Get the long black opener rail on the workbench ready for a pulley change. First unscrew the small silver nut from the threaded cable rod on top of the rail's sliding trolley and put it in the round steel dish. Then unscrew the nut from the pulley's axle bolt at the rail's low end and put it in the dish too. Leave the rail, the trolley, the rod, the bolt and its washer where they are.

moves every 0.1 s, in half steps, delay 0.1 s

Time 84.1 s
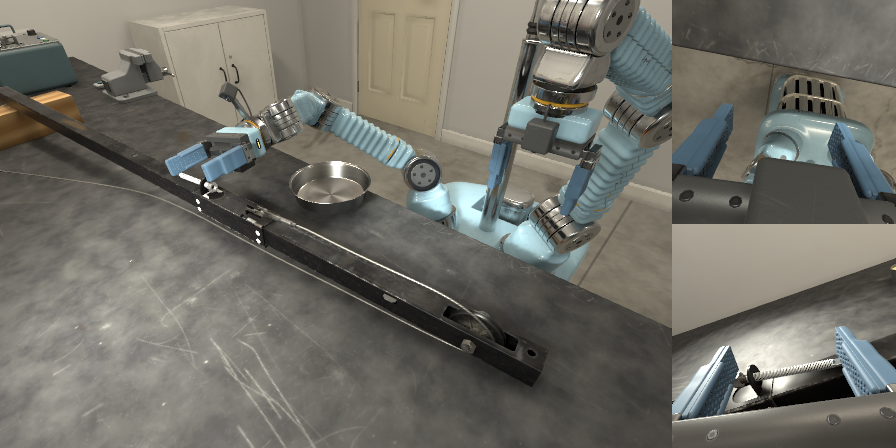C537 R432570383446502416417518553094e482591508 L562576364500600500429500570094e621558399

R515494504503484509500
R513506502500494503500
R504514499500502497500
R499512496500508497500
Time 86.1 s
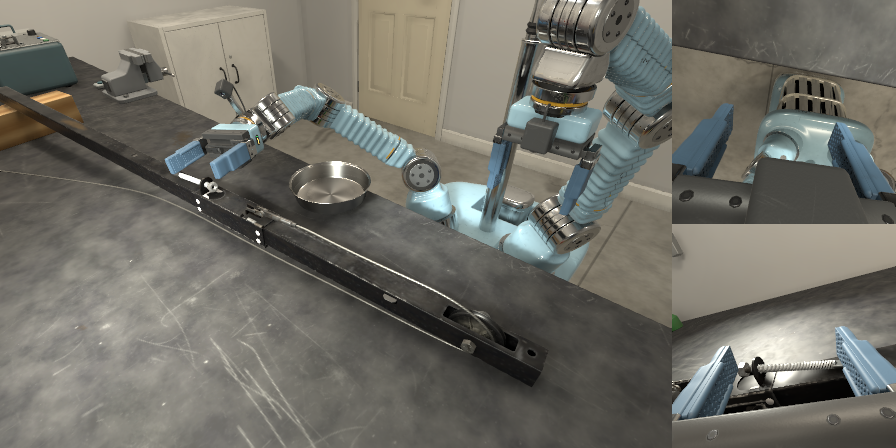C537 R433570384455501411412513545094e483590510 L562576364500600500429500570094e621558399

R503514497501504499500
R499512496500508497500
R496508496500512497500
R493506496499514493500
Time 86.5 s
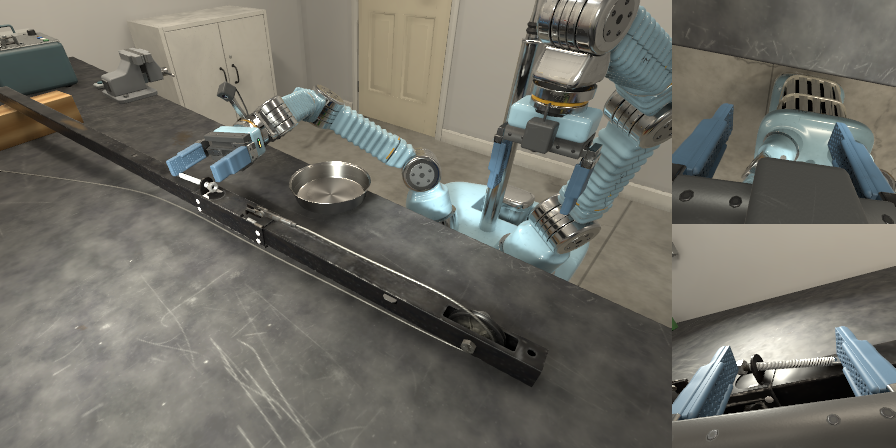C537 R433571384451501413414513549094e482592509 L562576364500600500429500570094e621558399

R492506497497514491500
R490506496497516491500
R490506496500516494500
R490504498499508493500
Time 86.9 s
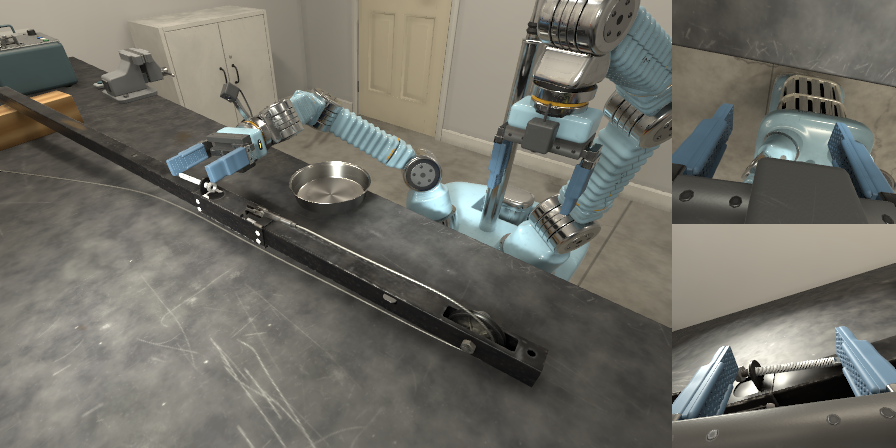C537 R432570383443501418419516557094e481592506 L562576364500600500429500570094e621558399

R491502503496498490500
R496498507500486494500
R503494509506478503500
R510494507506478509500
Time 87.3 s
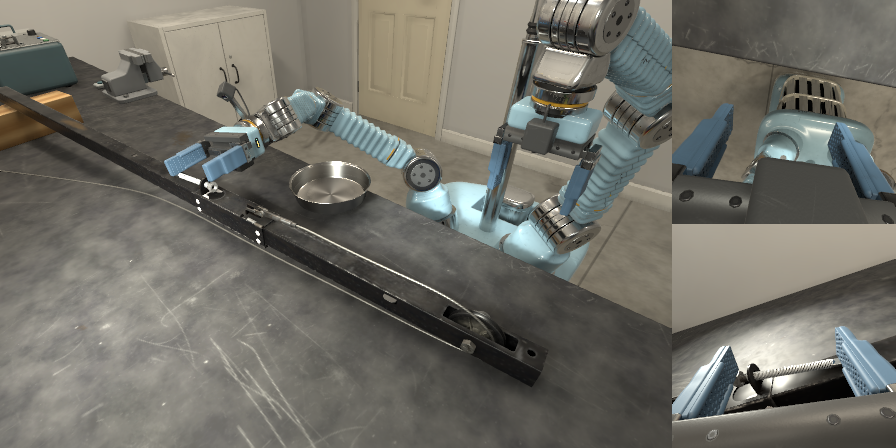C537 R431570383447502415417517553094e482592507 L562576364500600500429500570094e621558399

R517494503503484506500
R513504502
R504512499500500500500
R499512499499508499500
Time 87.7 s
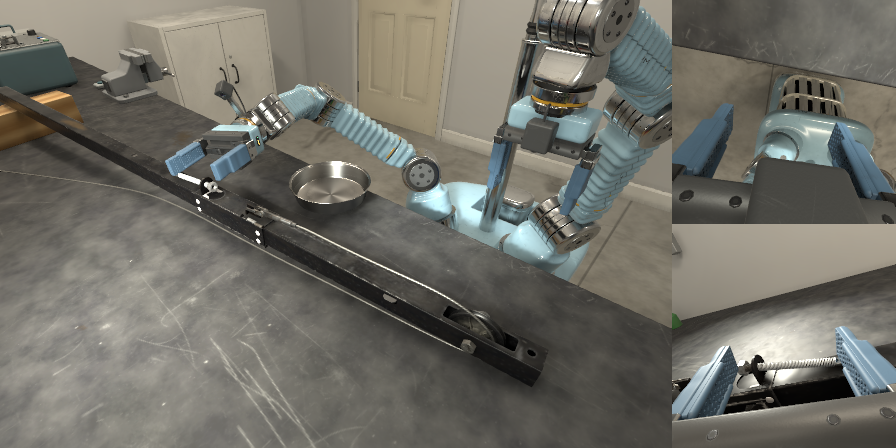C537 R433571384455502411412513545094e484589510 L562576364500600500429500570094e621558399

R496508496499512496500
R493506496499514493500
R492506497497516491500
R490506496499516493500
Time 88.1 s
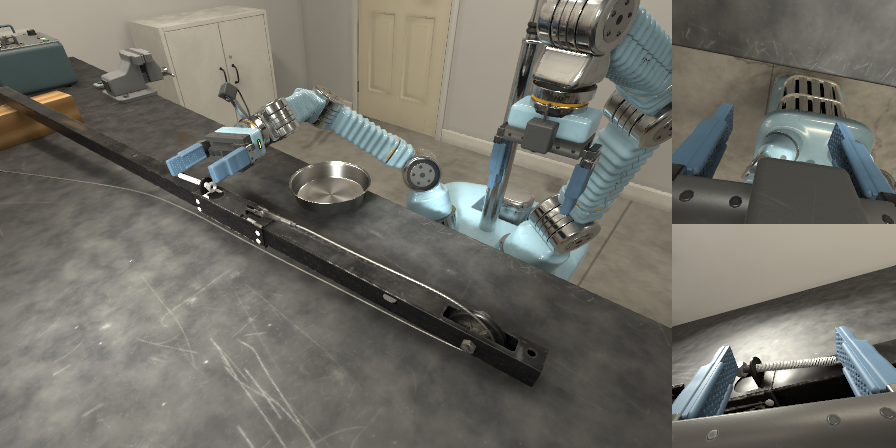C537 R433571383448501414415514551094e482591509 L562576364500600500429500570094e621558399

R489508497500516494500
R489506500497508491500
R491502503496500490500
R496498507500486494500e500500511
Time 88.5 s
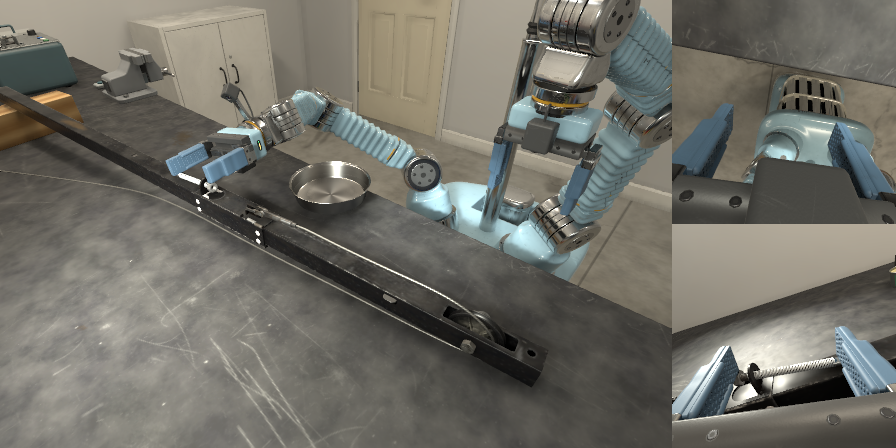C537 R432570383443501418419517557093e482592506 L562576364500600500429500570094e621558399

R503496509506478503500
R510494507507478507500
R517496503504484507500
R511504500
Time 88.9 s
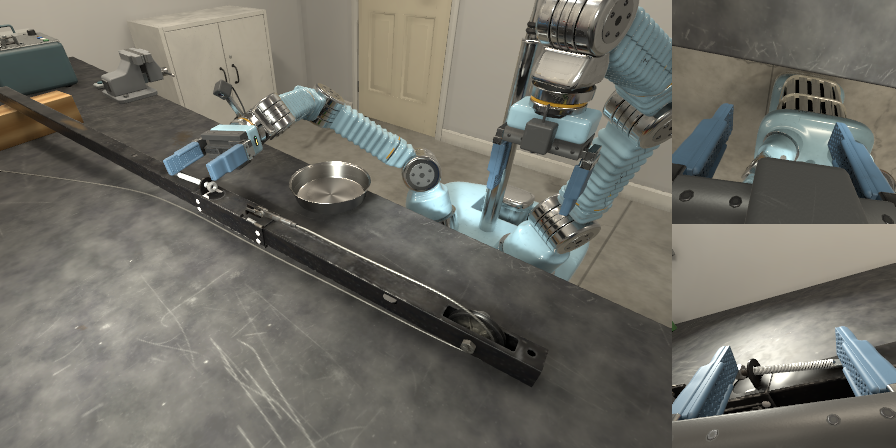C537 R433570384453503412413514547094e483590509 L562576364500600500429500570094e621557399

R504512499499500499500
R500510497497508497500
R496508496499512496500
R493506496499514493500
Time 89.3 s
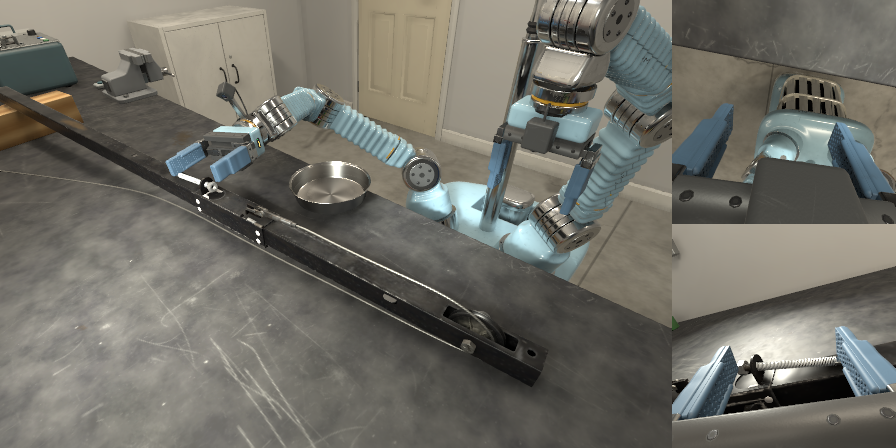C537 R433571384452501412413513548094e482591510 L562576364500600500429500570094e621557399

R492506497497516491500
R490506496499516493500
R490508496500516494500
R490506498497508491500
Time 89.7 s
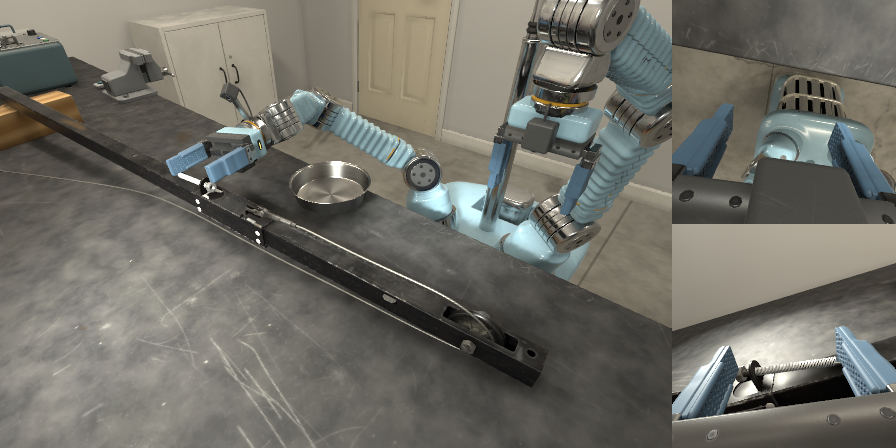C537 R432570383444501417418515555094e481592507 L562576364500600500429500570094e621557399

R491502503496498490500
R496498507500486494500
R501496510506478503500
R510496507507478507500
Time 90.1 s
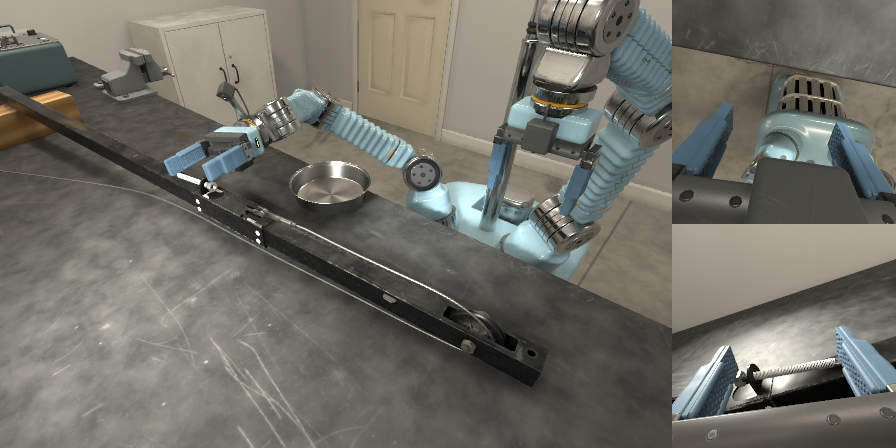C537 R431570384449502414415516550094e483590508 L562576364500600500429500570094e621557399

R517494503503484506500
R513494502500490503500
hold
R503498500
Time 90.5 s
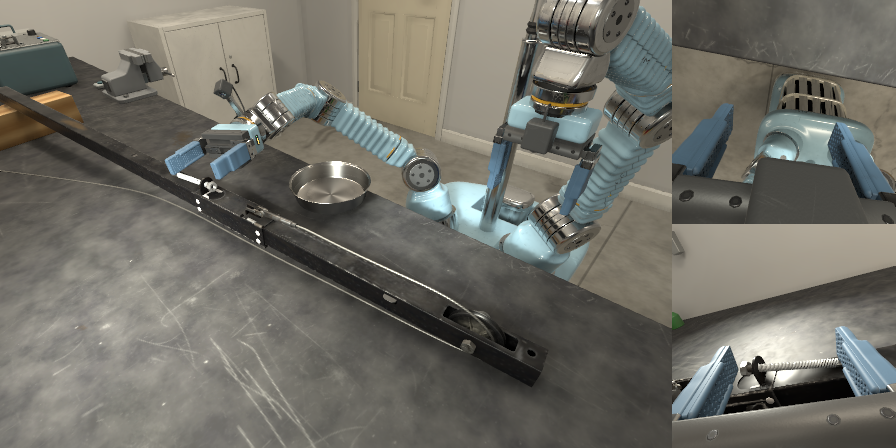C537 R433570384456502410411513544094e484589510 L562576364500600500429500570094e621557399

R503498500
hold
R501500501
R499508501500502500500
R497512500501506499500
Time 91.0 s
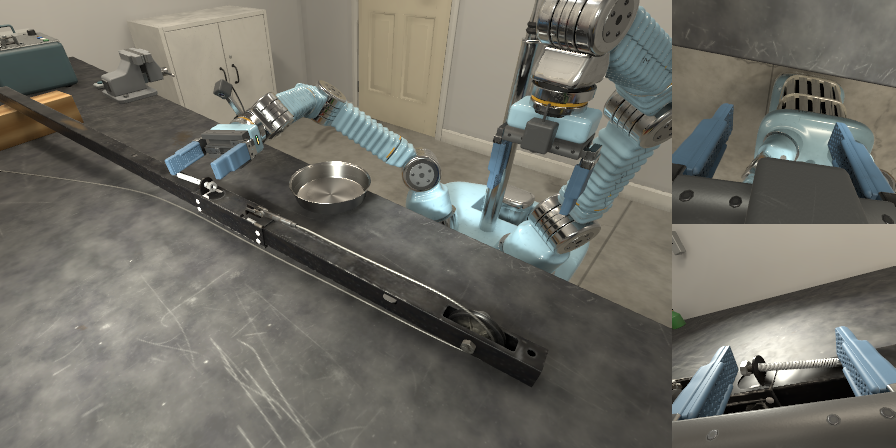C537 R433570384456502410411513544094e484589510 L562576364500600500429500570094e621557399

R494510497500510497500
R492508497499514496500
R492506497497516491500
R489506497497516491500
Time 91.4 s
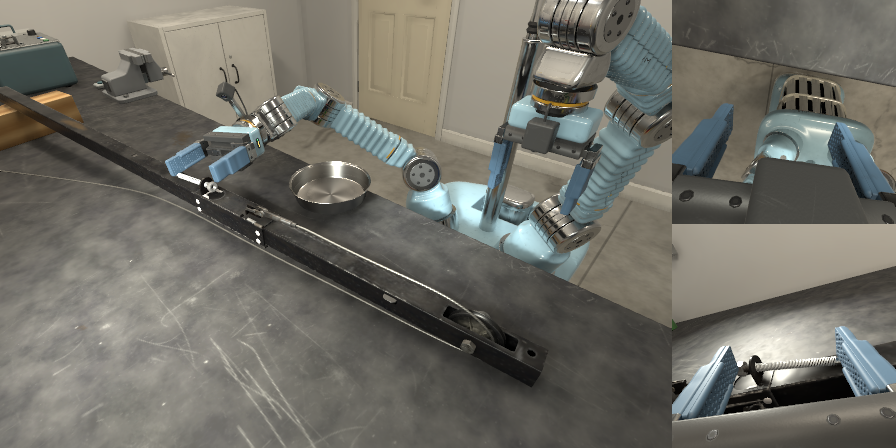C537 R433571384450501413414513549094e482591509 L562576364500600500429500570094e621557399

R489508497500516494500
R490506498499512493500
R493504501496504490500
R496500504497492491500
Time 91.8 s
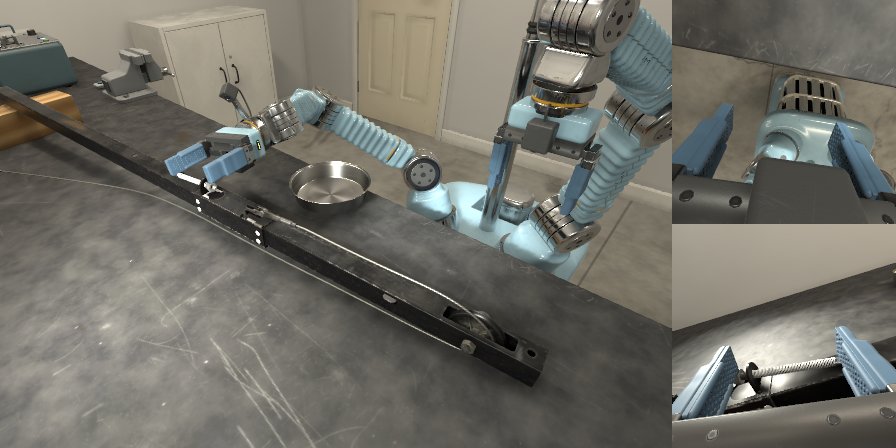C537 R432570383443501418419516556094e482591507 L562576364500600500429500570094e621557399

R500498508503480500500e507492516
R504496510507476507500
R511496506504480507500
R513498502501488504500
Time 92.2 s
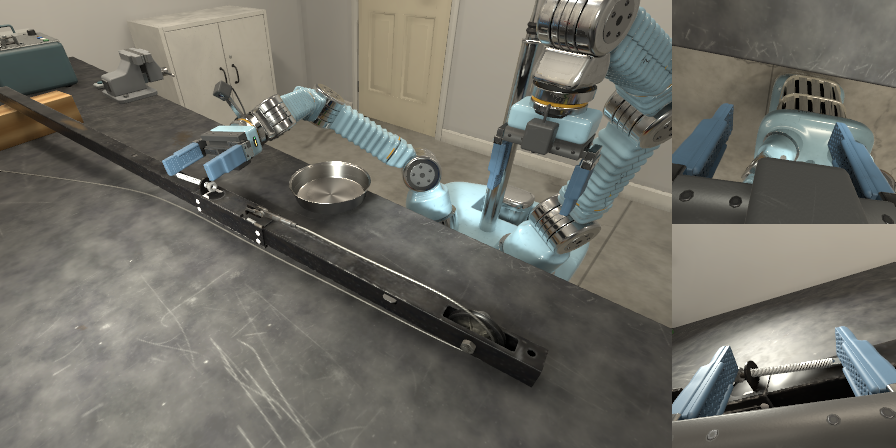C537 R431570384452502412413515548094e483590509 L562576364500600500429500570094e621558399

R507508499500498500500
R501512499500504497500
R497510497500510497500
R494508497500514494500
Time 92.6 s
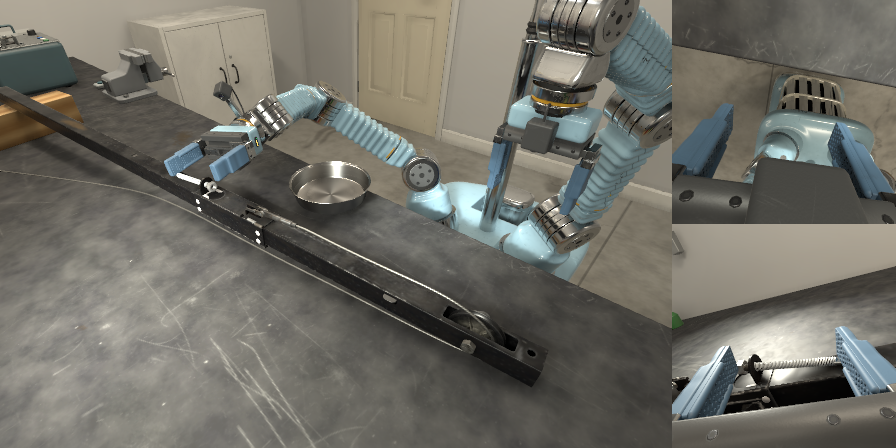C537 R433571384455501411411513545094e484589510 L562576364500600500429500570094e621557399

R493506496497516491500
R492506497497516491500
R490508496499516493500
R490506498499512493500
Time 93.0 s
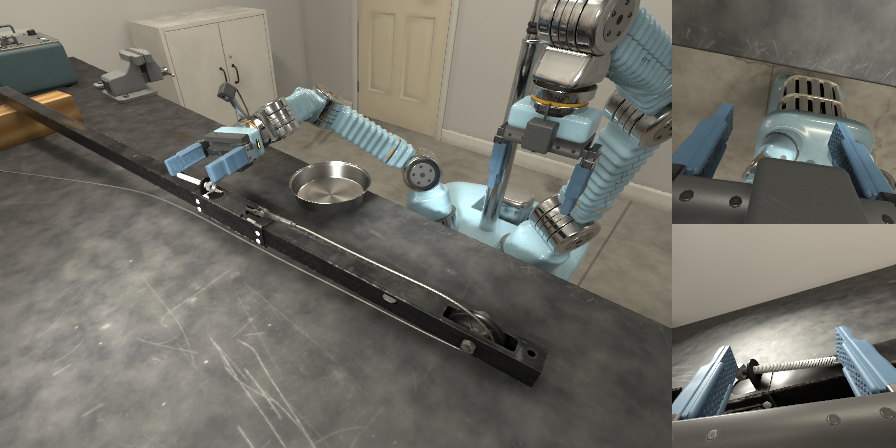C537 R432570384446501416417515553094e482591507 L562576364500600500429500570094e621557399

R492504500496504490500
R496500504497494491500
R500498508504482499500
R506496509507476507500
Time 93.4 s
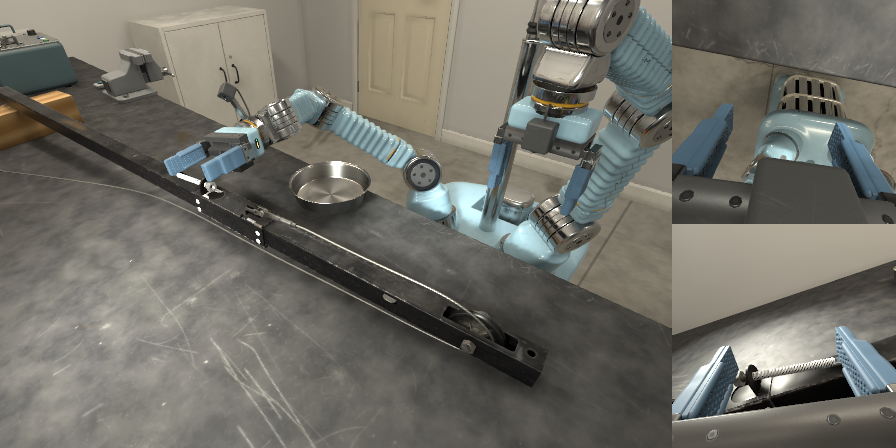C537 R431570383445501416418518554094e482591507 L562576364500600500429500570094e621558399

R510496507504478507500
R511498503501488504500
R506510500500498500500
R503512497500506500500
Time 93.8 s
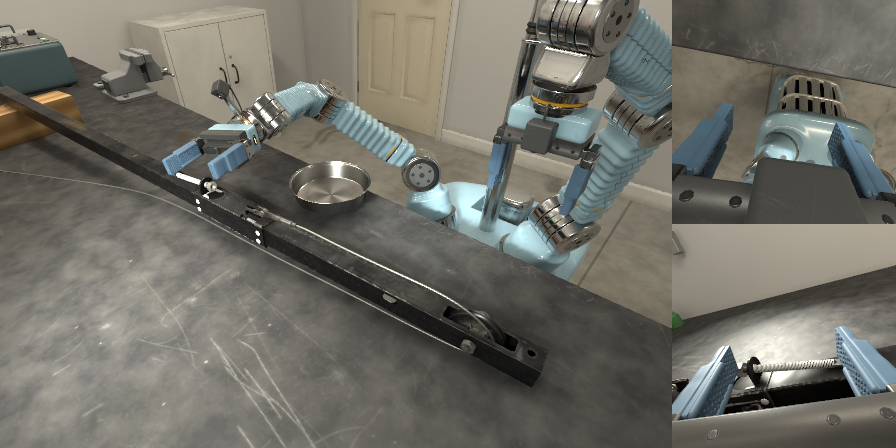C537 R432571384457502410411513543094e485588510 L562576364500600500429500570094e621557399

R499510496500510497500
R496508496499514493500e495506489
R493506496497514491500e495508486
R492506497497516491500e493510484
